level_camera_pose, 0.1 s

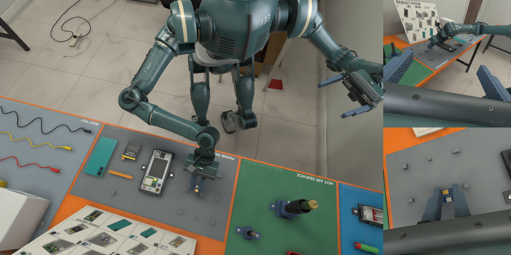R -2 753 124, -20 77 -61, -95 1 32, 19. L 428 537 356, -95 12 -30, -30 3 95, 110. Base. Camera 797, -2 90 44, 100 2 0
R499688281480577439405501532019 L607634339405512470470503595110 B500500500

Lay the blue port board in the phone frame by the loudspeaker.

R491688290480577439405500531016
